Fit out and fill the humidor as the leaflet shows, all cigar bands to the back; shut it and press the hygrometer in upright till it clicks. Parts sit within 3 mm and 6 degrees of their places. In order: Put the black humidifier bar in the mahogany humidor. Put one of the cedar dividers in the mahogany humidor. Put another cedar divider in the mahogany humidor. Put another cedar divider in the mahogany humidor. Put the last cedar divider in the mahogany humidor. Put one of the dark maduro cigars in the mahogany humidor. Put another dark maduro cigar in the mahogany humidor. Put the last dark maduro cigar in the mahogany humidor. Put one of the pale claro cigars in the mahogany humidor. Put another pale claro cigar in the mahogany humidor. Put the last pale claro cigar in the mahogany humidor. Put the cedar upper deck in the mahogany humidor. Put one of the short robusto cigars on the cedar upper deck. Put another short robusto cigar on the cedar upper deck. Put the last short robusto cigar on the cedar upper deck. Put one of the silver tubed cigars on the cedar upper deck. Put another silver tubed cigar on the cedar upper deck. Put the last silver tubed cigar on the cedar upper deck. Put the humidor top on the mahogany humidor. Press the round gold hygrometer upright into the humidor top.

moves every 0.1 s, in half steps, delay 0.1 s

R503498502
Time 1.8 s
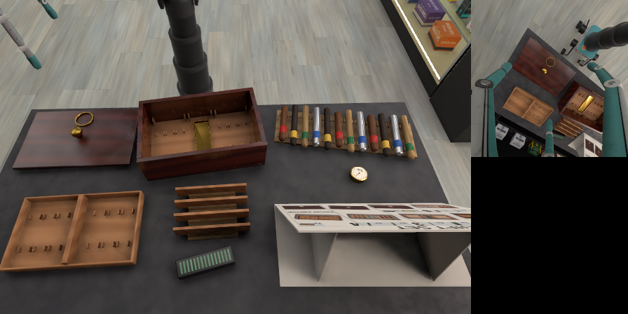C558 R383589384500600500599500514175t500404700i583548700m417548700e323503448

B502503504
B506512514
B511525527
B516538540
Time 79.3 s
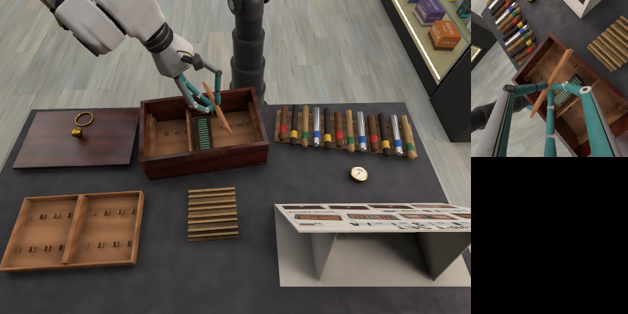C558 R481629373541591506415540466002t500491699i504505698m497505699e383531416

hold
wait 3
R503500502
Rm521483488
hold
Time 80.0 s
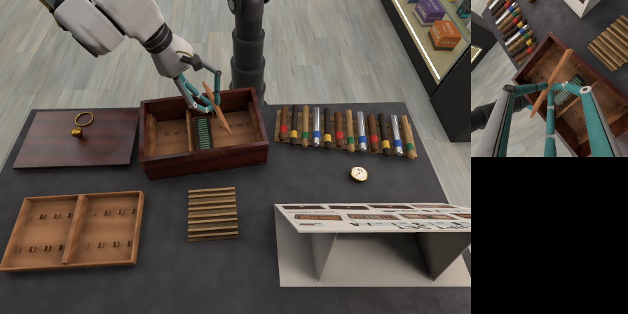C558 R481629373541591506415540466002t500491699i504505698m497505699e383531416

R502498501
hold
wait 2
R500508503500500497500
R499520504500500493500
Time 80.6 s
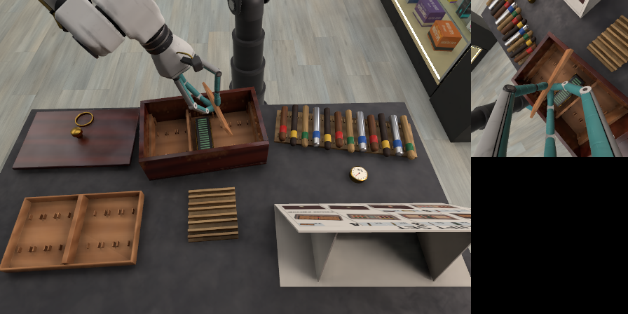C558 R481629373541591506415540466002t500491699i504505698m497505699e383531416

R495542504501502488500
R492560504501504484500
R491568503508514486500
R493566503515524489500
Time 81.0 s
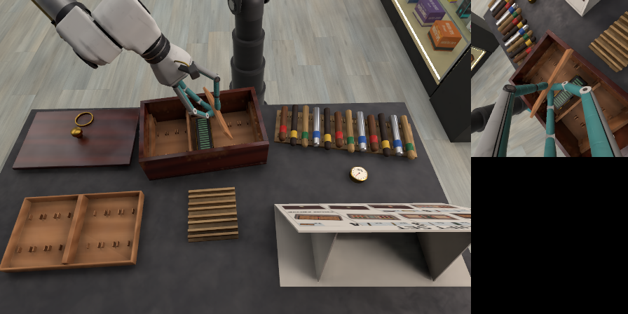C558 R481635373546589506417545467002t500491699i504505698m497505699e383532417

R494558501519528494500
R496550502518528495500
R494540501
R495530504
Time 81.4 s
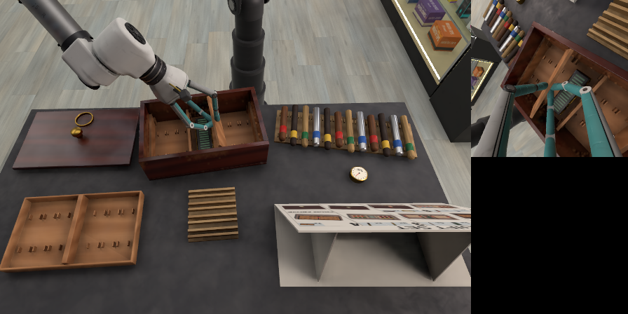C558 R480646373552585508416552485001t500491699i504505698m497505699e383536414

R492520501500504500500
R492516501
R490512500
R492510501
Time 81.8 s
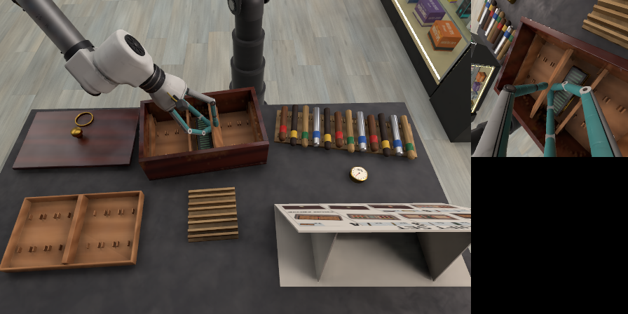C558 R478650373552585507416553488001t500491699i504505698m497505699e383537414

R494506501
R498504503500500503500
R505498503499500512500t500522491m520483489
R511494505497498525500
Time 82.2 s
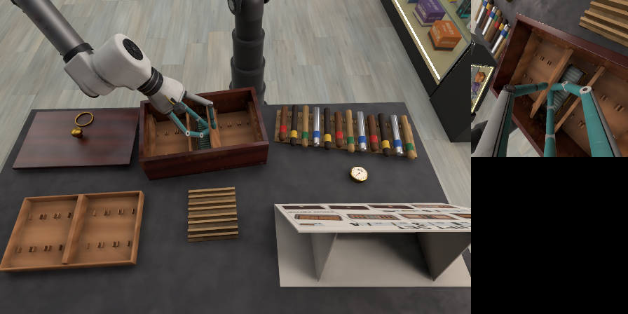C558 R477652372552585507416553488001t500491699i504505698m497505699e383537414

R517492507495498535500
R521492508495498543500
R524494507494500547500
R527496507493500549500
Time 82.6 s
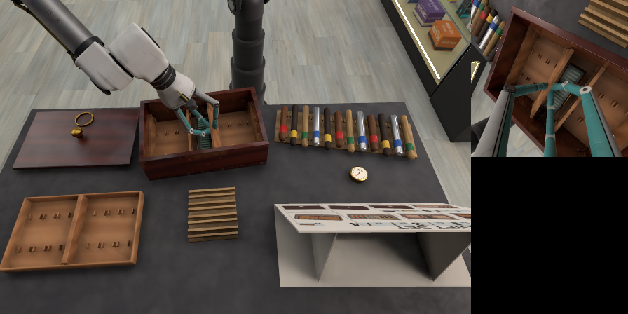C558 R478652373535594505407535486002t500491699i504505698m497505699e386541407

R527498507493502549500
R528500505492502546500
R525504506494502540500m523483486
R521504505495500531500
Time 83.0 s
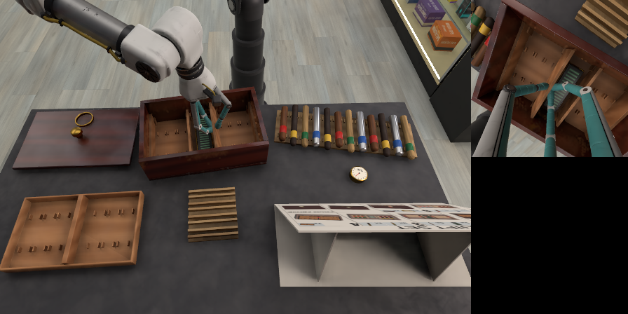C558 R480652373512599502402512486002t500492699i504506698m497506699e391554399

R514500505496500519500
R507496505m522483487
R502496504499500504500
hold
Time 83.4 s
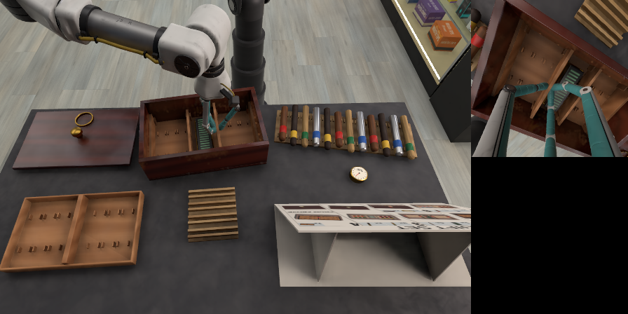C558 R482653373498600499401498487002t500492699i504506698m497506699e398566393

hold
hold
R502502504
R502506504
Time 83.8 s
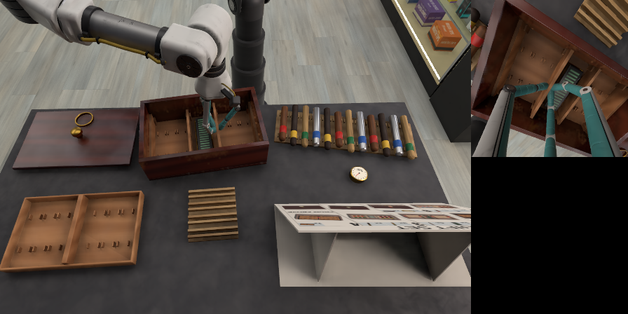C558 R482652373498600500401498487002t500492699i504506698m497506699e398566392

R500512503
R500516503
R500514503
R500512503t500516494i483488492m517487491
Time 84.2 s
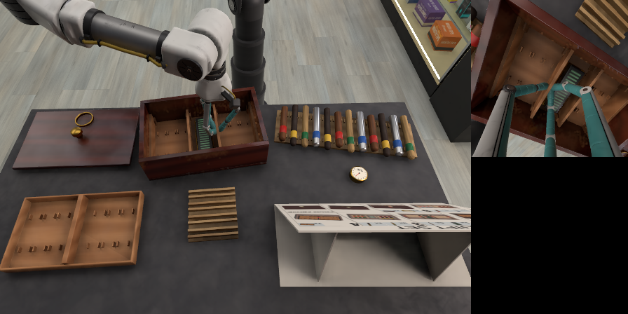C558 R482655373497600500401497486002t500492699i504506698m497506699e398567392

Rt500506498i494496497m506496497
Rt500499500i501500500m499500500
Rt500499500i501501500m499500500
Rt500498500i501500500m499500500
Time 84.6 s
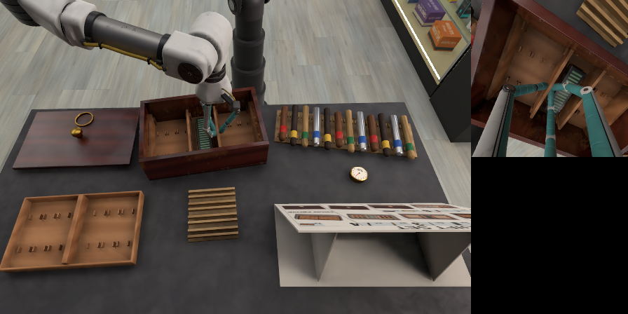C558 R482656373498600500401498486005t500490699i505507699m495507699e398567392

R502498504t500498500i502501500m498501500
Rt500495500i505502500m494503500
Rt500494500i506502500m492502500
Rt500496500i506501501m493501500
